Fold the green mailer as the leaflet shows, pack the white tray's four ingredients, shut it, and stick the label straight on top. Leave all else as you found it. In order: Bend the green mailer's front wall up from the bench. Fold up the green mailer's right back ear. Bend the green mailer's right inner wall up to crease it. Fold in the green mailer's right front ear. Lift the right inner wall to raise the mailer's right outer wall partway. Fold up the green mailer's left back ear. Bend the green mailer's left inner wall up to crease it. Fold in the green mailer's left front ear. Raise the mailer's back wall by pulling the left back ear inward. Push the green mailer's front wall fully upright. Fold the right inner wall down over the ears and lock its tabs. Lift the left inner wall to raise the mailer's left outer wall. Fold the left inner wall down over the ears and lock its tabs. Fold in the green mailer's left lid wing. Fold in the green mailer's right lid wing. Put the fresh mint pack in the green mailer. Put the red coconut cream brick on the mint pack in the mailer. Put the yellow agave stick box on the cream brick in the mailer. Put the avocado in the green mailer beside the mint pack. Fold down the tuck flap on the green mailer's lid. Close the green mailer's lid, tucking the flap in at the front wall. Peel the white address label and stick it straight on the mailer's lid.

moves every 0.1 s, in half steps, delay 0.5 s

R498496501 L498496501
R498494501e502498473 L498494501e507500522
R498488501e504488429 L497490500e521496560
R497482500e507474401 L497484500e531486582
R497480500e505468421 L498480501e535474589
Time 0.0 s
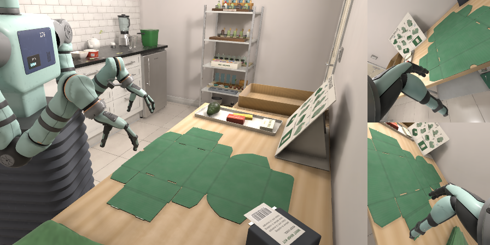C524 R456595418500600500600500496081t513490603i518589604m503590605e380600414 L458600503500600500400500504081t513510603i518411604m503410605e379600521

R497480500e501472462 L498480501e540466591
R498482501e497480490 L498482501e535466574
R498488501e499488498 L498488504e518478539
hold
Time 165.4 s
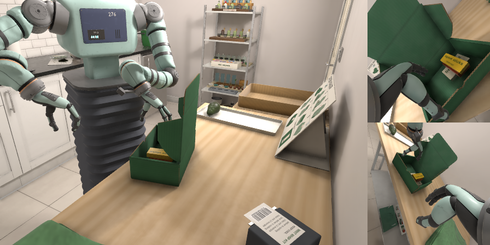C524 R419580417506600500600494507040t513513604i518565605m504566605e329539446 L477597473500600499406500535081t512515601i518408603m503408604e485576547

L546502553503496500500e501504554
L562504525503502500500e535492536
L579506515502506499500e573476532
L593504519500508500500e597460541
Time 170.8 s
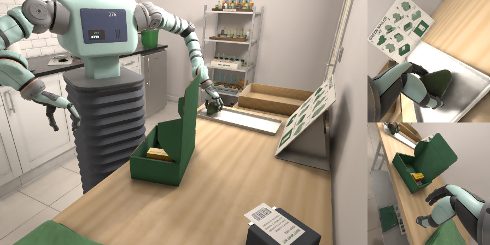C524 R419580418506600500600494507040t513513604i518565605m504566605e329539446 L543622574500600500417500556059t513495605i518426605m504422605e505528638

hold
hold
L489462489
L474432472502498499500
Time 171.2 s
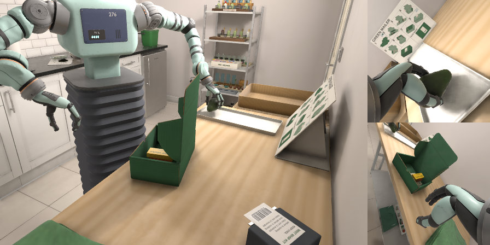C524 R419580418506600500600494507040t513513604i518565605m504566605e329539446 L543616575500600500417500556055t513494605i518428605m504424605e506520639

L455448449500494500500
L445476429500490500500
L458492416500490500500
L473496410500490500500
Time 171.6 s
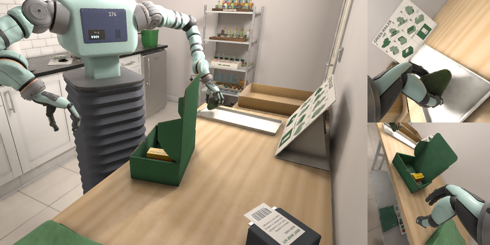C524 R419580418506600500600494507040t513513604i518565605m504566605e329539446 L543614574500600499417500556055t513494605i518428605m504424605e507518638

L476496403500492500500
L469492400498492501500e510606431
L457484402498492501500e504602424
L448480406500494500500e494602416
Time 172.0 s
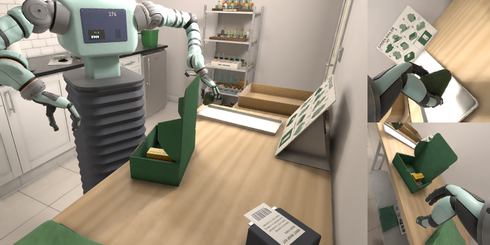C524 R419580418506600500600494507040t513513604i518565605m504566605e329539446 L533606562500600500414500551055t513494605i518428605m504424605e509525636

L439482414500494500500e479600410
L429484421500494500500e464596407
L420484433500492500500e448588409
L413486443499492498500e430580415
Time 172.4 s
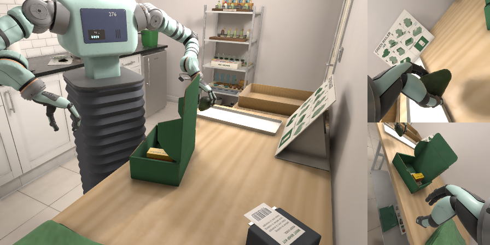C524 R419581418506600500600494507040t513513604i518565605m504566605e329539446 L527605540500600500411500545055t513494605i518428605m504424605e510549622

L406488454499492498500e416570423
L404490463500492500500e405558432
L411490470500492500500e406544441
L422490467500492500500e415530442
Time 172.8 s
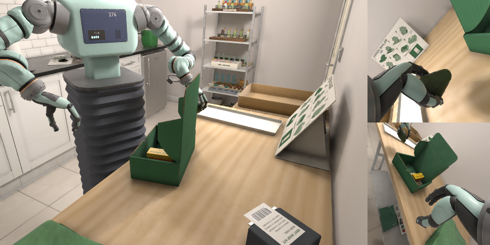C524 R419581417506600500600494507040t513513604i518565605m504566605e329539446 L512602521500600500408500540055t513494605i518428605m504424605e502570602

L436492446e434520427
L450492422500502503500e459508413
L465494408500508503500e485496408
L481498403498514501500e511486413
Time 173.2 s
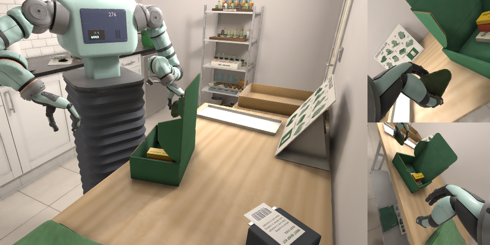C524 R419580417506600500600494507040t513513604i518565605m504566605e329539446 L492600511500600500406500534055t513494605i518428605m504424605e482583586

L506502407498516501500e543478421
L531508416498516501500e566470432
L549522432497514500500e579466452
L554536449497512500500e578464470
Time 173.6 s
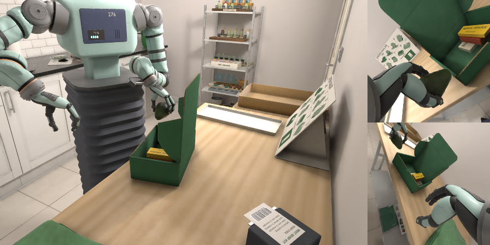C524 R419581417506600500600494507040t513513604i518565605m504566605e329539446 L479599497500600500406500533055t513494605i518428605m504424605e472585568

L539556472e557474489
L520570493498502501500e534486502
L507568502e518494504
L504556505e510496503
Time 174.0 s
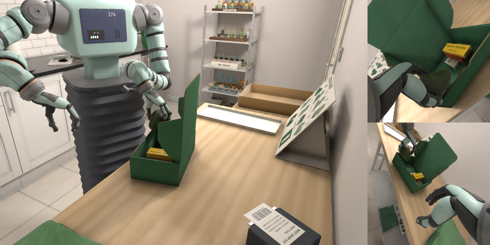C524 R419581417506600500600494507040t513513604i518565605m504566605e329539446 L481601476500600501410500543055t513494605i518428605m504424605e484579554

L504540505
L502526503
L502510503
hold
